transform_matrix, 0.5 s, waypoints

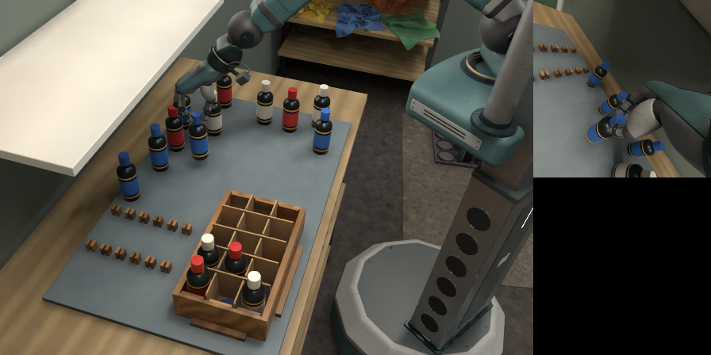R 429 562 965, 0 0 -100, 57 82 0, 16, tips 15 29 125, 21 60 126, 4 60 125. Base. Camera -409 1058 1690, 55 -47 -69, -62 -78 4
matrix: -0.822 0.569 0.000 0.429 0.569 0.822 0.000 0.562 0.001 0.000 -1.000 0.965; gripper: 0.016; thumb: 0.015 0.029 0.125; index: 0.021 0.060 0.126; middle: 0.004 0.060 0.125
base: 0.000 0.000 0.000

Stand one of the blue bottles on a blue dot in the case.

matrix: -0.907 0.421 -0.002 0.332 0.421 0.907 0.001 0.625 0.002 0.000 -1.000 1.015; gripper: 0.002; thumb: 0.015 0.038 0.123; index: 0.021 0.054 0.124; middle: 0.005 0.058 0.125
